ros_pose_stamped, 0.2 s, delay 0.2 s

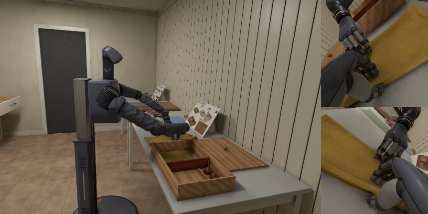R 542 120 20, -3 23 -97, -14 96 23, 28, tips 15 24 124, 21 67 125, 4 66 125, -13 68 121, -27 68 109. L 515 263 20, 4 -20 -98, -18 96 -20, 26, tips 15 -25 125, 21 -67 125, 4 -66 125, -13 -66 122, -28 -68 109. Base. Camera 211 -1288 605, 14 97 -21, 99 -14 4
right_pose: {position: {x: 0.5422, y: 0.1202, z: 0.0202}, orientation: {x: 0.074, y: -0.990, z: -0.118, w: 0.006}}
right_gripper: {position: 0.0277}
right_thumb: {thumb_x: 0.0150, thumb_y: 0.0240, thumb_z: 0.1239}
right_index: {index_x: 0.0209, index_y: 0.0673, index_z: 0.1251}
right_middle: {middle_x: 0.0039, middle_y: 0.0661, middle_z: 0.1252}
right_ring: {ring_x: -0.0128, ring_y: 0.0680, ring_z: 0.1212}
right_little: {little_x: -0.0275, little_y: 0.0679, little_z: 0.1092}
left_pose: {position: {x: 0.5147, y: 0.2625, z: 0.0196}, orientation: {x: -0.091, y: 0.991, z: -0.101, w: 0.008}}
left_gripper: {position: 0.0265}
left_thumb: {thumb_x: 0.0152, thumb_y: -0.0253, thumb_z: 0.1245}
left_index: {index_x: 0.0209, index_y: -0.0674, index_z: 0.1250}
left_middle: {middle_x: 0.0043, middle_y: -0.0662, middle_z: 0.1252}
left_ring: {ring_x: -0.0126, ring_y: -0.0661, ring_z: 0.1216}
left_little: {little_x: -0.0279, little_y: -0.0681, little_z: 0.1093}
base: {forward: 0.0000, left: 0.0000, turn_left: 0.000}

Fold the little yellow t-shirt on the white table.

right_pose: {position: {x: 0.5417, y: 0.1258, z: 0.0196}, orientation: {x: 0.073, y: -0.984, z: -0.162, w: 0.011}}
right_gripper: {position: 0.0168}
right_thumb: {thumb_x: 0.0150, thumb_y: 0.0286, thumb_z: 0.1239}
right_index: {index_x: 0.0209, index_y: 0.0609, index_z: 0.1251}
right_middle: {middle_x: 0.0039, middle_y: 0.0580, middle_z: 0.1252}
right_ring: {ring_x: -0.0128, ring_y: 0.0615, ring_z: 0.1213}
right_little: {little_x: -0.0276, little_y: 0.0598, little_z: 0.1092}
left_pose: {position: {x: 0.5160, y: 0.2566, z: 0.0178}, orientation: {x: -0.090, y: 0.986, z: -0.141, w: 0.012}}
left_gripper: {position: 0.0129}
left_thumb: {thumb_x: 0.0153, thumb_y: -0.0328, thumb_z: 0.1245}
left_index: {index_x: 0.0209, index_y: -0.0609, index_z: 0.1250}
left_middle: {middle_x: 0.0043, middle_y: -0.0582, middle_z: 0.1253}
left_ring: {ring_x: -0.0126, ring_y: -0.0581, ring_z: 0.1216}
left_little: {little_x: -0.0270, little_y: -0.0588, little_z: 0.1093}
